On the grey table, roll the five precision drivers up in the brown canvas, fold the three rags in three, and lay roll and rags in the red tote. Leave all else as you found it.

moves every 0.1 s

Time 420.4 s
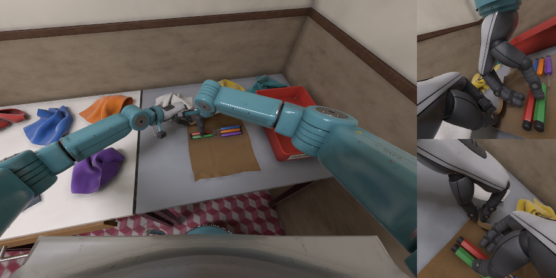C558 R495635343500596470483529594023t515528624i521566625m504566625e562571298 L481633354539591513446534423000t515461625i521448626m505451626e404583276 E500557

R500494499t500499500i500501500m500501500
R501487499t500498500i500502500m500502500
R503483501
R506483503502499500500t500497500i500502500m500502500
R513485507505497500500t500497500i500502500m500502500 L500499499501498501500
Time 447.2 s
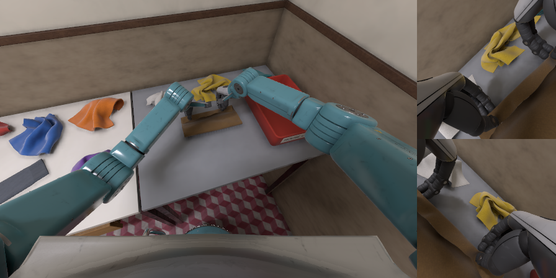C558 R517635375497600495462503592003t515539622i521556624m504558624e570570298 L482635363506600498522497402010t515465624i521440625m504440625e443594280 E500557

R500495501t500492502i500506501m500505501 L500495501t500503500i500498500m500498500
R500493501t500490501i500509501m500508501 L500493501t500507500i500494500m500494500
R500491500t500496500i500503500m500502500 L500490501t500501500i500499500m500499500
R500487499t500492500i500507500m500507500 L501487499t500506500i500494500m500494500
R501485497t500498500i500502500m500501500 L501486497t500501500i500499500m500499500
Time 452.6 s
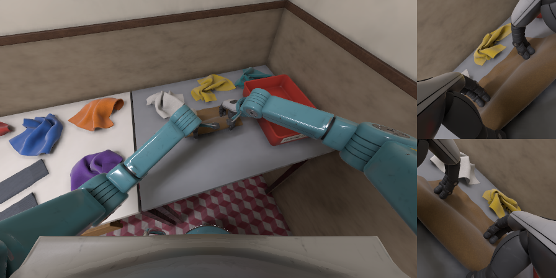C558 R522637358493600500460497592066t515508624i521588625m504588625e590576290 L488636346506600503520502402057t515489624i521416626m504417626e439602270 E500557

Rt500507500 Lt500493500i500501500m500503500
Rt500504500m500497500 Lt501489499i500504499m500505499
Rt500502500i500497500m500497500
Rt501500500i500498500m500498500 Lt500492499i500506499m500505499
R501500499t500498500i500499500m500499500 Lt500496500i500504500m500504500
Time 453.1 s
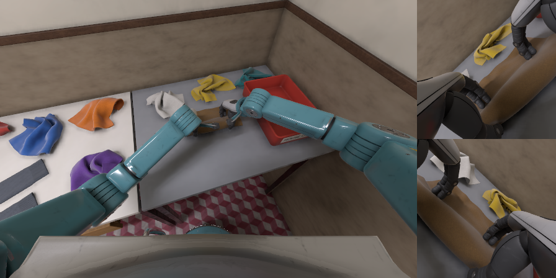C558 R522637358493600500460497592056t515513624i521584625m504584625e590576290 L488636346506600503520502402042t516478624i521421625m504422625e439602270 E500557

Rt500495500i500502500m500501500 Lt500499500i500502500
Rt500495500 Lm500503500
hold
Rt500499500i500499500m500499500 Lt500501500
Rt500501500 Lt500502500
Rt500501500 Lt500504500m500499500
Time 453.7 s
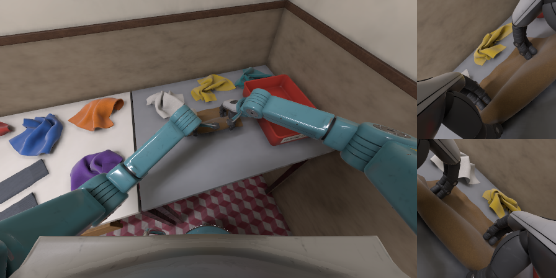C558 R522637358493600500460497592061t515509624i521585625m504585625e591576289 L488636346506600503520502402038t516478624i521423625m504426625e439602270 E500557

L500500499t500506501i500499501m500497501
Lm500496501
Lm500497500
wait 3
Rt500503500i500497500m500497500 Lt500497500i500503500m500503500
R500501499t500504500m500499500 L500501500t500495500m500501500
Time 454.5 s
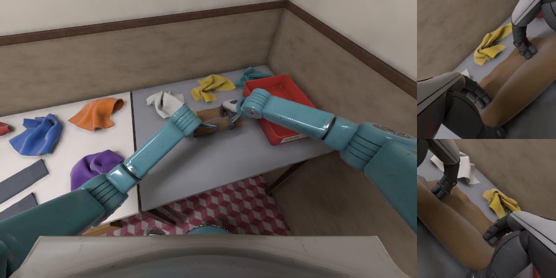C558 R522636358493600500460497592060t515509624i521584625m504584625e591576290 L488636346506600503520502402046t515484625i521422626m504422625e439602269 E500557

Rt500506500i500496500m500498500 Lt500493499i500504499m500502500
Rt500505500i500496500m500498500 Lt500494499i500504499m500502500
Rt500505500m500497500 Lt500495499i500504499
Rt500504500i500496500m500497500 Lm500502500
Rt500504500i500496500m500497500 Li500502500m500502500
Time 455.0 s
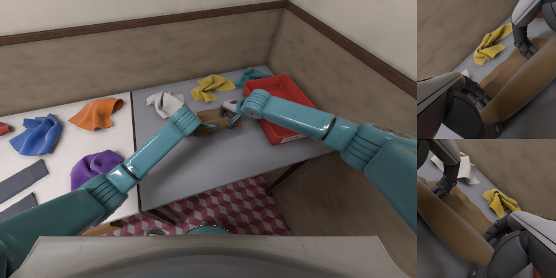C558 R522637358493600500460497592050t515515625i521580625m504581625e591576289 L488637346506600504520502402035t516476624i521428625m504425625e439602269 E500557

Rt500504500i500496500m500497500 Lt500498500i500502500
Ri500496500m500497500 Li500502500m500502500
Rt500504500m500497500 Lt500498500i500502500
Rt500504499i500496499 Lt500497500i500503500m500502500
Rt500505499m500497499
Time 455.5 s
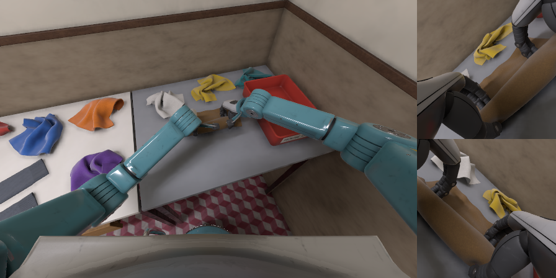C558 R522637357493600500460497592044t516518625i521577625m504577625e591576289 L488637346506600504520502402032t516475624i521429625m504427625e439602269 E500557

Ri500496499 Lm500502500
Ri500497500m500498500 Lt500497500i500503500m500502500
hold
Lt500496499i500504499m500503499
Rt500504500i500496500m500498500
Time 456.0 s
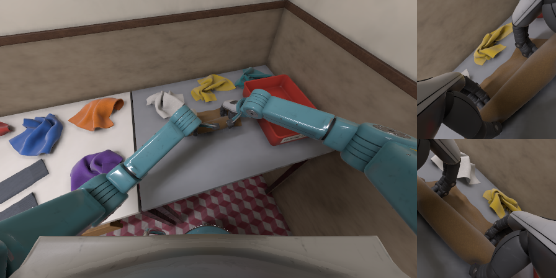C558 R522637357493600500460497592041t515519624i521576625m504576625e591576289 L488636346506600504520502402031t516475624i521430625m504428625e439602269 E500557

Lt500495499
R500499500 L500499500
R500496500t500505500m500498500 L500497500
R500492501t500505499i499496499m500498500 L500493500
R500490501t500504499m500497500e503493503 L501490500
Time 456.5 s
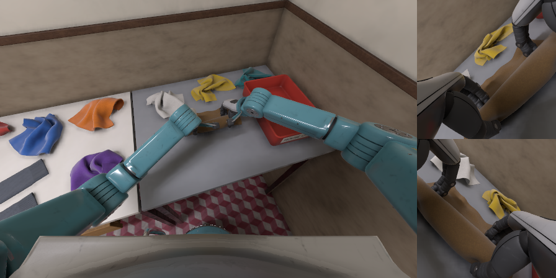C558 R522635357493600500460498592035t515523624i521572625m504574625e591575290 L488635346506600503520502402026t516472624i521432625m504430625e439602270 E500557

R500489500t500503499i500497500 L501489501i500502500m500501500
R500489500 L500488501
R500488500t500502500m500499500 L500488500
R500489500t500502500i500498500m500498500 L500489500i500501500m500501500
R500493500 L500492500t500499500
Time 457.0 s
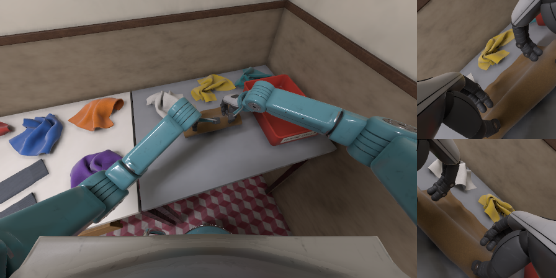C558 R522629358493600500460497592029t516526623i521569625m504571625e593572291 L488629346506600504520502402023t516470623i521434625m504431624e439601271 E500557

R500496500t500496501i500502500m500501500 L500496500i500501500
R500498500m500501500 L500498500t500499500i500501500
Lt499503501i500498501m500499501
Lt500499500i500501500m500500501
Lt499503501i500500501m500501501
Rt500497500i500503500m500503500 Li500499500m500501500
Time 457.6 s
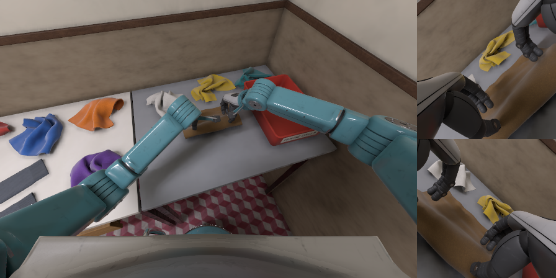C558 R522628357493600500460498592034t515523624i521571625m504571625e593572291 L488628346506600503520502402022t516470624i521434625m504432625e439600272 E500557

R499500500501500500500 L501500500501500501500t500503501m500499500
R498500499t500497500m500503500 L502500500t500504500i500497500
R498500499t500496500i500504500m500504500 Lt500507500i500494500m500495500
Ri500503500
hold
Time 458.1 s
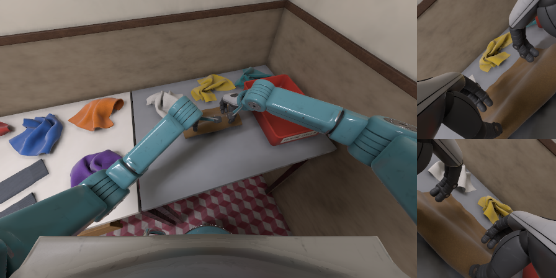C558 R522628357493600501460497592043t515518624i521576625m504576625e593572291 L489628346505600504520503402034t515477624i521429625m504428625e439600272 E500557

Lt500502500
hold
Rt500497500i500503500m500503500 Lt500503500i500498500m500498500
Lt500503500i500497500m500497500
Rt500497500
hold
Rt500497500i500503500m500502500 Lt500503500i500498500m500498500
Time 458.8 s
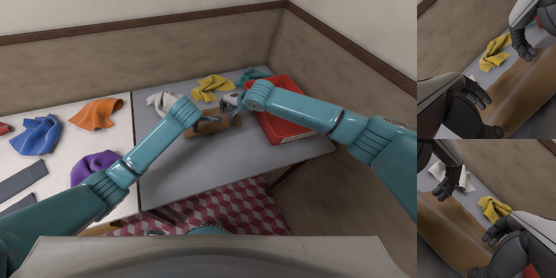C558 R522628357493600501460497592051t515514624i521580625m504580625e593572291 L489628346505600504520503402043t515482624i521424625m504424625e439600272 E500557

Rt500497500m500503500 Lt500504500i500497500m500497500
R500501500t500497500 L500501500t500503500
R500502500t500496500i500504500m500504500 L500502500t500504500i500495500m500495500
R500503500i500503500 L500503500t500502500i500497500m500498500
R500504500t500494500i500505500m500505500 L500504500t501506500i500495500m500495500
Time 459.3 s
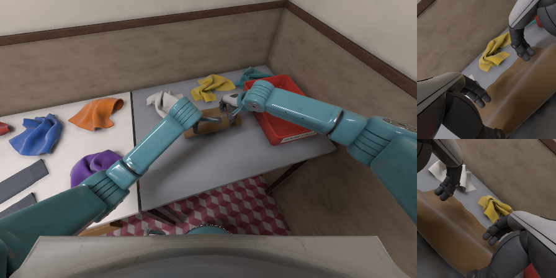C558 R522629357493600501460497592060t515509624i521585625m504585625e592572291 L489629346505600504520503402052t515486624i521419625m504419625e439600271 E500557

R500505500t500497500i500502500m500502500 L500505500t501503500i500498500m500498500
R500506500t500495500i500505500m500505500 L500506500t500506500i500494500m500494500
R500508500 L500508500t500502500i500498500m500498500e497500500
R500509500 L500509500t500505500i500495500m500495500
R500510500 L500510500
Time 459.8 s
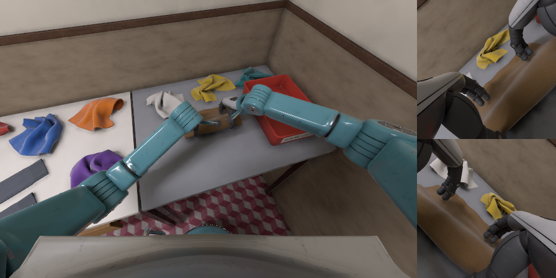C558 R522633357493600501460497592071t515504624i521590625m504590625e592574290 L489633346505600504520503402064t515493625i521414625m504414626e439601271 E500557

R500510500 L500510499
R500509500 L500509500
R500508500 L500508500
R500506500 L500506500
R500503500 L500504500
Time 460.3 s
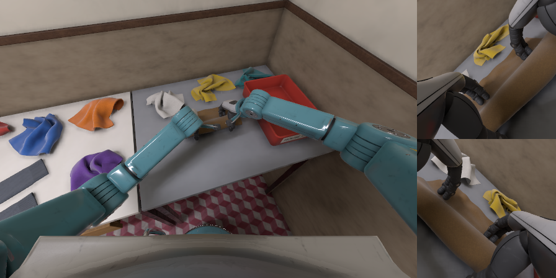C558 R522637357493600501460497592071t515504624i521590625m504590625e590576289 L489637346505600504520503402068t515494624i521412625m504412625e439602270 E500557

Rt500502500i500498500m500497500 Lt500498500i500503500m500502500
R500501499t501505500i500496500m500498500 Lt500495500
Rt501510500i499493500m500497500 Lt500490500i499506500m500503500
Rt501516500i499490500m500495500 Lt501484499i499509500m500505499
Rt501517499i500489500m500494500 Lt501483499i500510500m500506499
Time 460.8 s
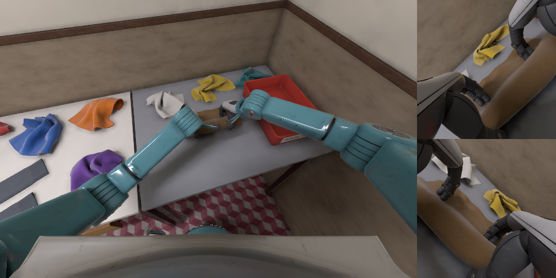C558 R522637357493600500460497592055t515513625i521582625m504586625e590576290 L489637346505600504520503402052t515485624i521420625m504416625e439602270 E500557

Rt500498500i500501500m500498500 Lt501486498i500509499m500507499
Rt500495500i500502500m500498500 Lt500491499i500507499m500507500
Lt500497500m500506500
Rt500497500m500499500 Lt500500501i500502500
Rt499500500 Lt500502500
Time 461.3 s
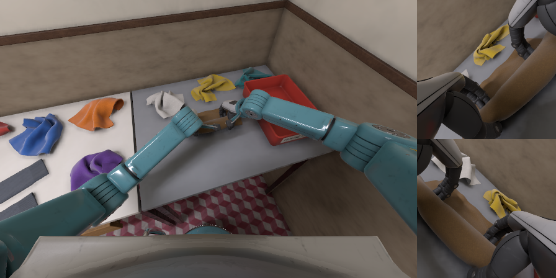C558 R522637357493600501460497592054t515513624i521582625m504583625e590576289 L489637346505600504520503402035t516476624i521427625m504424625e439602270 E500557

Rt500507500i500496500m500498500 Lt499504500i500498500m500500501
Rt500513499i500492500m500496500 Lt499507501i500497501m500498501
Rt501517498i500489499m500495499 Lt499507501i500496501
Rt501514498i500490499m500494499 Lt500506501
Rt500507499m500495500 Lt500505500i500499500
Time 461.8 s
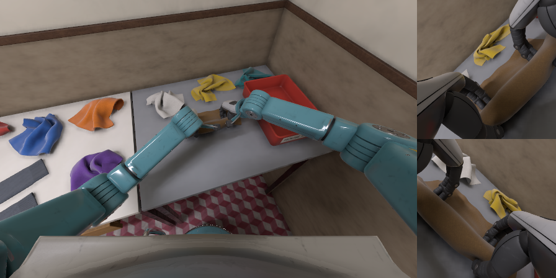C558 R522637357493600501460497592034t516527623i521573625m504578624e590576289 L489637346505600504520503402043t515481624i521423626m504423625e439602270 E500557

Rt500501500i500497500m500496500 Lm500499500
Rt500498500 Lt500502501i500501500m500501500
Rt500497500i500500501m500499500 Lt500496500i500503500
Rt500494501i500502500m500500501 Lt500490499i500507499m500504499
Rt499492501i500505500m500502500 Lt501484497i500510498m500505499
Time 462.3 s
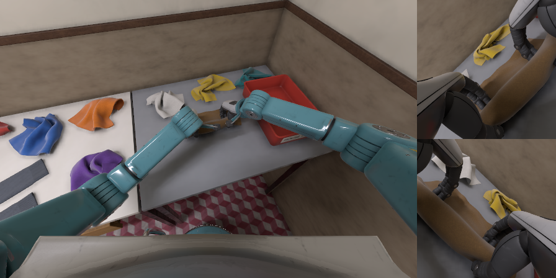C558 R522637357493600501460497592034t516524624i521572625m504575625e591576289 L489637346505600504520503402038t515479624i521427625m504425625e439602270 E500557

Rt499492501i500505500m500502500 Lt501484497i500509498m500506499
Rt499493500i500504500m500502500 Lt501491498i500505499
Rt500498500i500501500 Lt500497500i500504500
Rt500501500i500499500 Lt500496500
R500501500t501508500i500495500m500498500 Lm500502500
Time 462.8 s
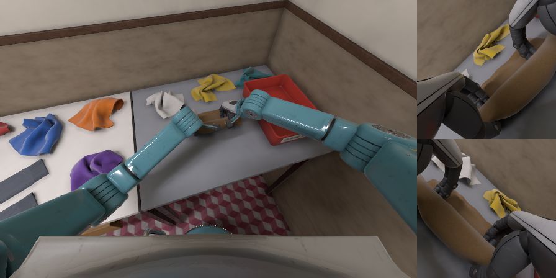C558 R522637357493600501460497592043t515518624i521576625m504577625e591576289 L489637346505600504520503402030t516473624i521429625m504429625e439602270 E500557

Rt501514498i500492499m500496499 Lt500497500
Rt501517497i500491498m500495499 Lt500498500
Rt501514497i500491498m500495499 Lt500494499i500506499m500503500
Rt501511498m500496500 Lt501489497i500508498m500505499
Ri500492499m500496500 Lt501489497i500508498
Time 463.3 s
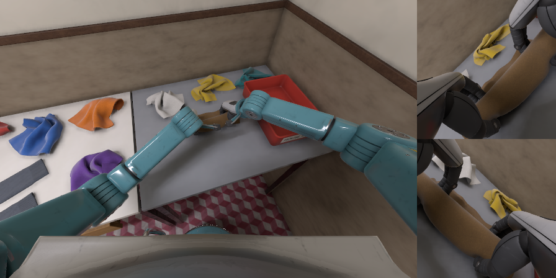C558 R522637357493600501460497592023t516532622i521569624m504571624e591576289 L489637346505600504520503402023t516470623i521433625m504432624e439602270 E500557

Rt501508498m500497500 Lt501489497i500508498m500504499
Rt500507498i500493499m500497500 Lt500492498m500503500
Rt501508498m500497500 Li499507499
Ri499493499m500497500 Lt500492498m500503500
Rt501508498m500497500 Li499508498m500504499
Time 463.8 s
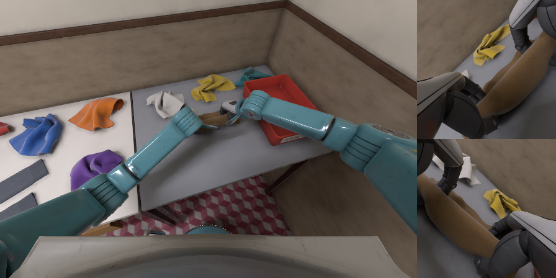C558 R522637357493600501460497592017t516535622i521565624m504567624e591576289 L489637346505600504520503402016t516466622i521435625m504435625e439602270 E500557

Rt500504499i499496499m500499500 Lt501491498
Rt500500501i500498500 Li500509498m500504499
Rt500501500
Lt501490497m500504499
Ri500497499m500499500 Li500510497
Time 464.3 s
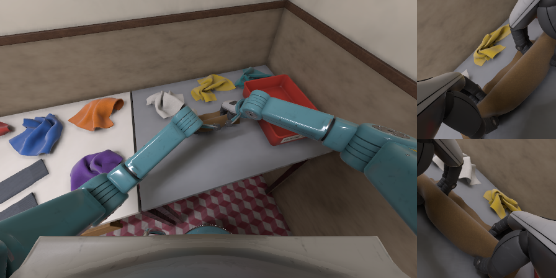C558 R522637357493600501460497592018t516533623i521565625m504567624e591576289 L489637346505600504520503402015t516465623i521436625m504436624e439602270 E500557

Rt500504499 Lm500504499
R501499500i500497499 L500500500
R501497500 L500498500
R500494500 L500496500
R500492500t500503500 L500493500
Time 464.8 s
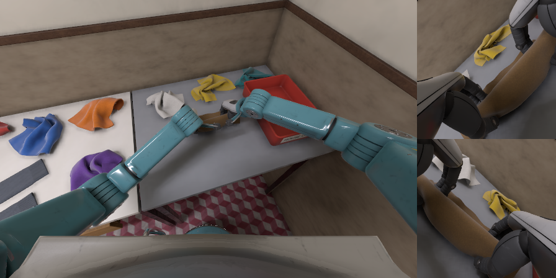C558 R522636357493600501460497592017t515533623i521565624m504566624e591575289 L489636346505600504520503402014t516466623i521436625m504437624e439601270 E500557

R500491500 L500491500t501489497
R500491500 L500490500
R500491500i500497500m500499500 L500490500
R500490500t501505498i500496499m500498500 L500490500m500504499
R500490500t501507498i500495499 L500491500
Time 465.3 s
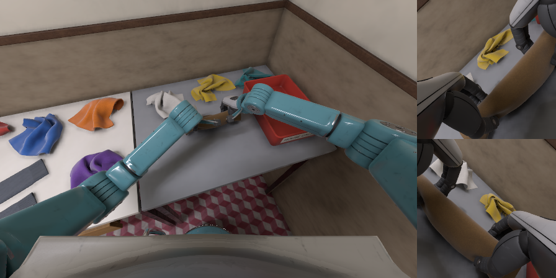C558 R522630357493600501460497592016t515534623i521564625m504565624e592574290 L489631346505600504520503402014t516466623i521436625m504437625e439601271 E500557

R500492500t501509497i499493498m500497499e502493503 L501492500
R500494501t501510497i499493498 L501494500i499510497
R500496501t501511497i499492498m500497499 L500496500
Ri500492498
Rm500498500
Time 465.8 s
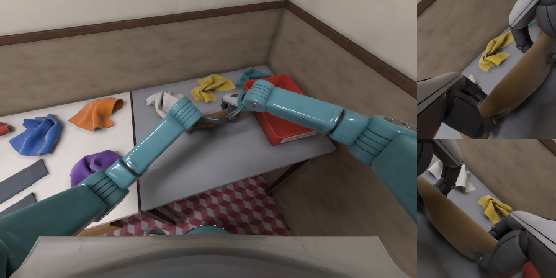C558 R522628357493600501460497592007t515540622i521560624m504562623e593572291 L489628346505600504520503402014t516466623i520436625m504437625e439600272 E500557

Rt501507498i500494499m500498500
hold
Rt501508497i500493498m500498500
Ri500493498m500498500 Lt501488496
Rt501508498
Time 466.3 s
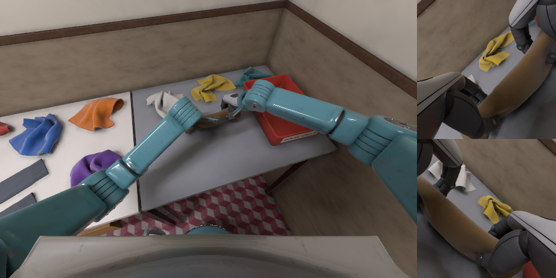C558 R522628357493600501460497592004t516541622i521560624m505560624e593572291 L489628346505600504520503402014t515466623i520437625m504437625e439600272 E500557

Ri499493498
hold
Rt501509497i499492498m500498500
Rm500497499 Li500506499m500503499
Ri500491497
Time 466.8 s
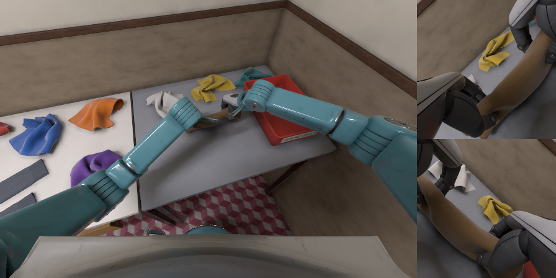C558 R522628357493600501460497592002t515542622i521559624m505559624e593572291 L489628346505600504520503402003t516459621i520442624m504440624e439600272 E500557

Rt501509497 Li500505499
Lt501494498i500506498
Lt501493498m500502499
Ri499493498
Lm500502500
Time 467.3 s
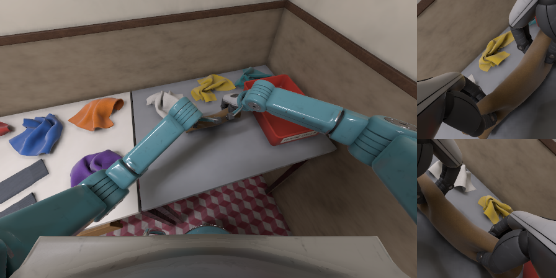C558 R522628357493600501460497592001t515542622i521558624m505558624e593572291 L489628346505600504520503402002t516459622i521443624m504441623e439600272 E500557

hold
Lm500502500
Li500506498m500503499
Lt500492497
hold
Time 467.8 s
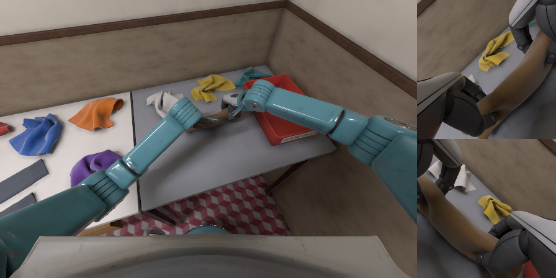C558 R522628357493600501460497592002t515542622i521559624m505558624e593572291 L489628346505600504520503402002t516459622i521443624m504442624e439600272 E500557

Lt500492498
hold
R500497499 L500497500500501500500
R500494497500501500500 L499494499i499506498
R500487495500503500500 L499487498500503500500t501492497
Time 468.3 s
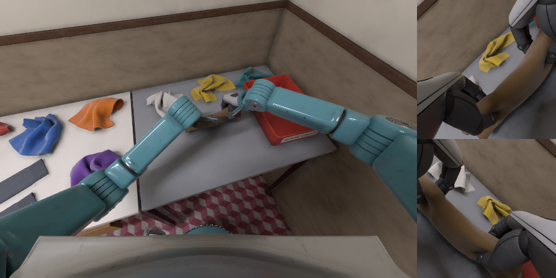C558 R522627356493600501461497592002t515542622i521559624m505558624e593571291 L489627346505600504519503402001t516459622i521443624m504442624e439600272 E500557

R500480491500505499500 L499480497500505500500
R500478489500506500500 L498479497500506500500e491494507
R501483488500507500500 L498483497500507500500e487493508
R501489488500508500500 L498489497500509500500i500507498e484492508
R501494487500510500500 L499493499500510500500e484492506
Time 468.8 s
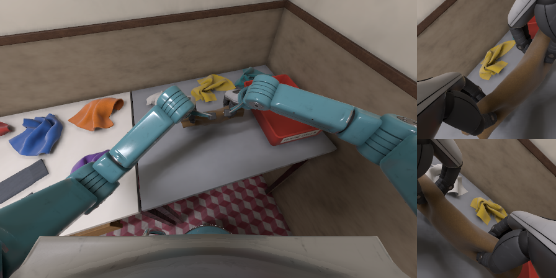C558 R522618350494600502474497596002t515542622i521559624m505558624e596570290 L488618344505600504505504400001t516459622i521443624m504442624e433597275 E500557

R502497486500511500500 L499496500500511500500e486494504
R502497485500512500500 L500497500500512500500t501491497m500503499e488495502
R501498484500513499500 L500498501500513500500
R500498484500514499500 L500498502500514500500
R500498484499514500500 L501499502500514500500
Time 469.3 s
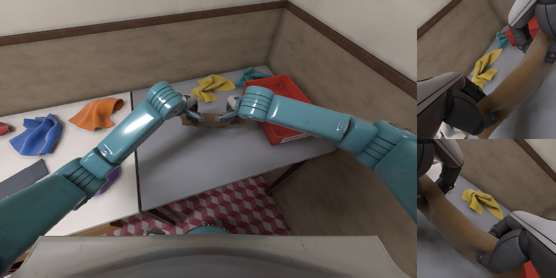C558 R523617342495600504497496600002t515542622i521559624m505558624e595573289 L488617345505600503481504402001t516459622i521444624m504443624e427595277 E500557

R500498484499515500500 L502498503500515500500
R499499484500515500500 L502498503499515499500
R498499485500515500500 L502498503500515499500
R498500485500515499500 L503499502500515500500
R498499485500515499500 L504500502500515500500
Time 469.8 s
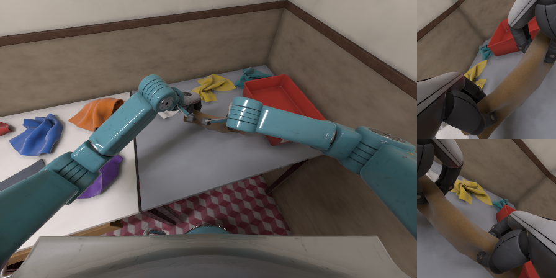C558 R522616334496600505525496597002t515542622i521559624m505558624e589578289 L490617346506600501455504411001t516459622i521444624m504443624e423591279 E500557

R498500485500515500500e486506503 L504500503500515500500
R497500486500514500500 L504500503500514500500
R497500487500513499500 L505499502500514500500
R497500487499514499500e484505501 L506499502500514499500
R494500487499514500500e487486513 L506500502500514499500
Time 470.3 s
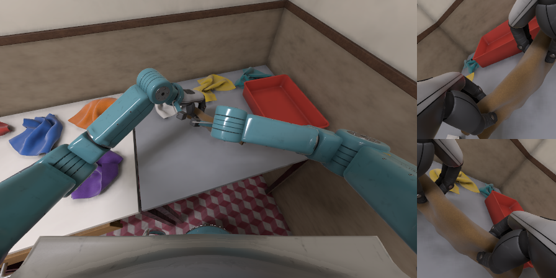C558 R521616328497600505547497588002t515542622i521559624m505558624e581581289 L492616347506600500435504424000t516459622i521444624m504443624e422588282 E500557

R494501488500513500500e490464525 L506501502500513500500
R497501489500514500500e489458526 L506502501500513500500
R497501489499514500500e485464520 L507501501500514500500
R496501489499514500500e482472515 L507501501500514500500
R495501490500514500500e480478511 L507502501500514500500
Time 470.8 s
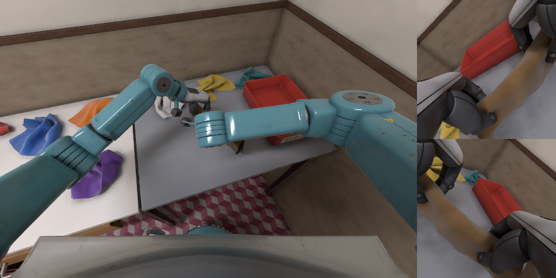C558 R518617321499600506570497572001t515542622i521558624m505558624e574564300 L496617348506600498417504445000t517459622i521444624m504443624e424585285 E500557

R494502491500514500500e480483508 L508503501500514500500
R494502491500514500500e480486506 L508502501500513500500
R495504491499513500500e483491504 L509504500500513500500
R497507493499512500500e486497502 L511508501500513500500
R500509495500511500500e491502500 L511509502500511500500
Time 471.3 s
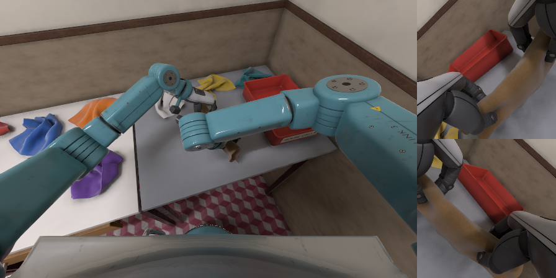C558 R516620317500600506585497553001t515542622i521558624m505558624e565558303 L501620348505600496406504467000t517459622i521444624m504443624e430582289 E500557

R501508497500508500500 L510508501500507500500
R502506499 L506505501500504500500
R501503500500501500500
L501500500
hold
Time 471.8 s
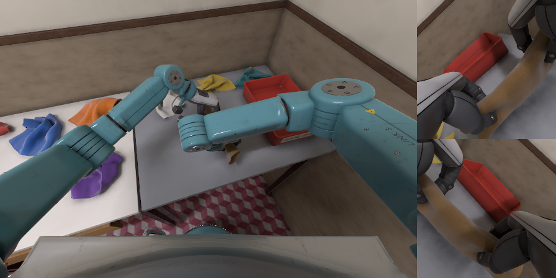C558 R517622316501600506588496548001t515542622i521558624m505558624e564559302 L503622348505600496404504472000t517459622i521444624m504443624e434581290 E500557

hold
L500500500
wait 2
R502501500 L502501501
R504502501 L504502502
R508504502 L508504503
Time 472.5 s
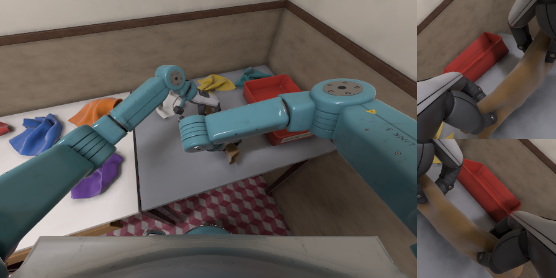C558 R518622317501600506588496548001t515542622i521558624m505558624e564559302 L504623349505600496404504472000t517459622i521444624m504443624e435581291 E500557

R511505503 L511505503
R513506504 L513507504
R514507504 L513507504
R514507504 L514507504
R514507504 L514507504
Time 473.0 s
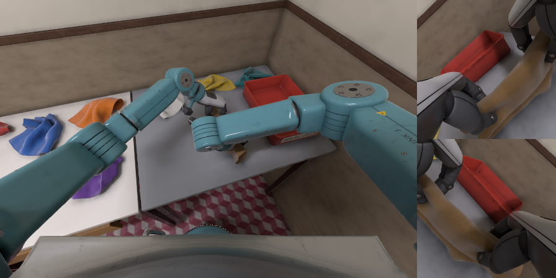C558 R523626318501600506588497548001t515542622i521558624m505558623e570560302 L510626351505600496404504472000t517459622i521444624m504443624e442580292 E500557

R513507504 L514507504
R513507504 L513507505
R514507504e511498499 L513507505
R514507504e511497499 L514507504e516491504
R513507504 L514507504e515488505
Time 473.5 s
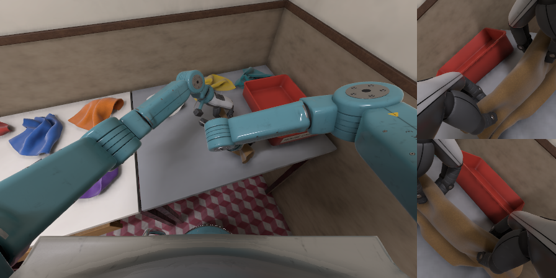C558 R531630321501600506588497548001t515542622i521558624m505558623e576560301 L518630353505600496404503472000t517459622i521444624m504443624e451577293 E500557

R513507504 L513507504e516488505
R513508504 L512508504e518488503
R512508503 L511508504e520488502
R508506502 L508505503e517490501
R505504501 L505506501e511494501
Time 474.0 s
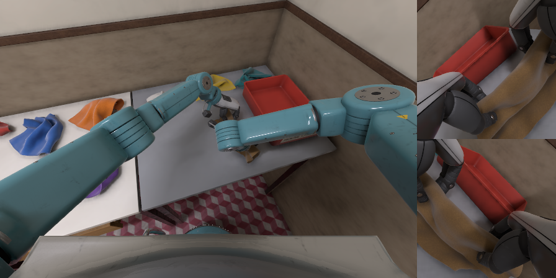C558 R537634323501600506588497548001t515542622i521558624m505558623e581561300 L524633355505600496404504472000t517458622i521443624m504444624e460571295 E500557

R503502501
hold
hold
hold
R499500500t501507497i500493498m500499500 L498502500t500494498m500502500
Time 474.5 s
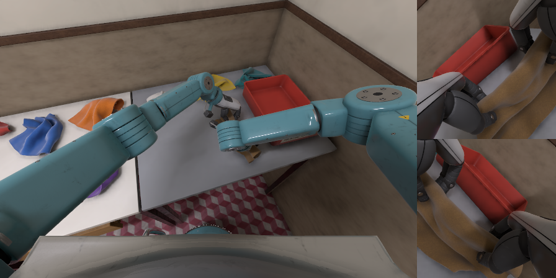C558 R538634323501600506588497548001t515542622i521558624m505558623e582561300 L525634356505600496404504472000t516457622i521443624m504443624e461570295 E500557

R498500499t501500500i500498500m500501501 L497500499t500501500i500502499m500499500
R497500499t500492502i500503501m500504502 L496500499t499509502i500496501m500495501
R497500499t500489502i500504501m500505501 L496501499t499511502m500495501
R498500500t500486502i500508501m500507501 Lt499516502i500491501m500492501e494499502
R498500500t500492501i500504500m500502500 L497501499t499512502i500496501m500497501
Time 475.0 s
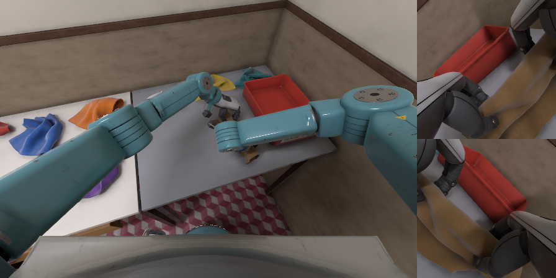C558 R537634323501600506588496548020t515529624i521565626m504564625e581561300 L524633355505600496404504472016t516467623i521436625m504437625e458570296 E500557

R498500499t500492500i500508500m500506500 Lt499516501i500493500m500494500
R497500499t500499500i500503500m500501500 L497502499t499512501i500498500m500498500
Rt500495500i500507500m500506500 L497502499t499516501i500494500m500493500e495498501
R499500500t500499500i500501500m500502500 L497502499t499510501i500498500m500497500e495497502
Rt500494500i500505500m500507500 Lt500514500i500493500m500493500
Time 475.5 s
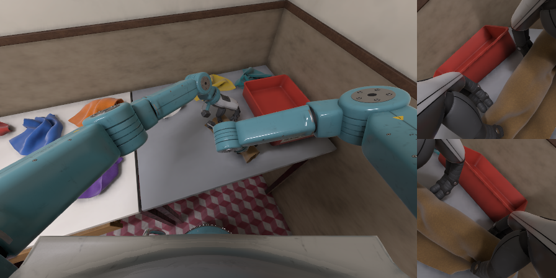C558 R536635322501600506588496548032t515524625i521571626m504569625e580561300 L523633355505600496404503472036t515481624i521431626m504430625e456569297 E500557

Ri500503500 L499503499
Rt500496500 Li500496500
Lt500505500
Lt500502500
Rt500498500i500501500m500501500 Lt500503500i500497500m500497500
